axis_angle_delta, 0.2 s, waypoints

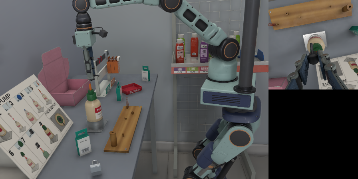R 516 389 253, 0 0 -100, -35 94 0, 23. Base. Camera -109 1242 574, 42 -83 -37, -90 -42 -7

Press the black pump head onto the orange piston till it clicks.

position: 0.7 1.1 -0.4; rotation: 0.00 0.00 1.00 2.5; gripper: 1.3
base: 0.0 0.0 0.0
